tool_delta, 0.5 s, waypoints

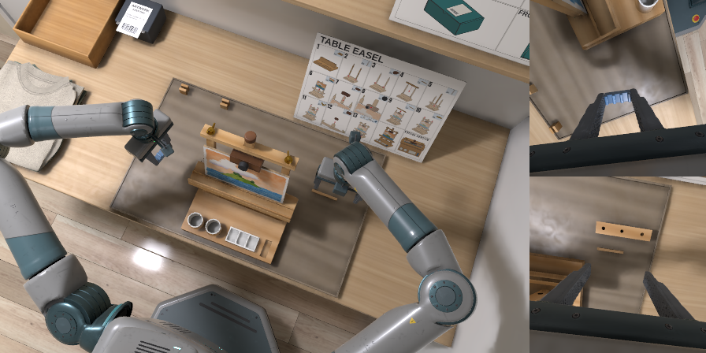R 195 1299 338, 0 100 0, 93 0 -36, 101. L -292 1314 453, 0 100 1, -59 1 -81, 49. Camera 1455, 0 96 28, 100 0 0

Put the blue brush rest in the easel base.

R500500500 L636575462498501488490
